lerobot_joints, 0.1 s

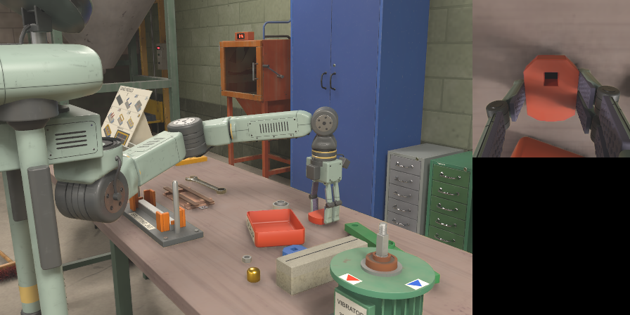R joints -35 98 85 80 83 96 -45, 814 -51 25, 0 0 -100, -1 -100 0, 54. Torso joints 618. Base. Camera -36 -959 469, 52 82 -23, 84 -54 -2
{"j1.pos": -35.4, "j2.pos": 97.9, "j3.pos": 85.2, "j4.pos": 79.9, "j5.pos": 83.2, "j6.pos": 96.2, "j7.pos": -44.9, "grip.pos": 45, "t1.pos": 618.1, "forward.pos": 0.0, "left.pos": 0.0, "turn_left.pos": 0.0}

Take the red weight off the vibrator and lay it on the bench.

{"j1.pos": -35.4, "j2.pos": 97.5, "j3.pos": 85.6, "j4.pos": 80.1, "j5.pos": 83.5, "j6.pos": 95.7, "j7.pos": -44.9, "grip.pos": 60, "t1.pos": 618.3, "forward.pos": -0.2, "left.pos": -0.1, "turn_left.pos": 0.0}
